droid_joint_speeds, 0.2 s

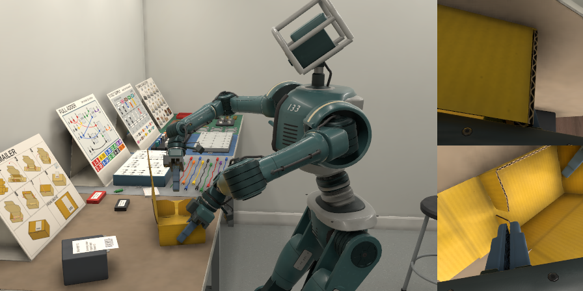R joints 80 59 -94 105 -74 53 -135, 453 -164 95, 8 57 -82, 12 81 57, 3. L joints 79 27 -112 116 -153 79 -74, 458 75 26, 65 1 -76, -1 100 1, 9. Torso joints 400. Base. Camera 554 1407 656, -15 -96 -25, -99 16 0

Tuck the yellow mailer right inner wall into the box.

[-0.17, 0.58, 0.00, -0.27, 0.58, -0.07, -0.84, 0.94, 0.01, 0.00, 0.00, 0.01, 0.01, 0.00, 0.00, 1.00, -0.003, 0.000, 0.000, 0.00]
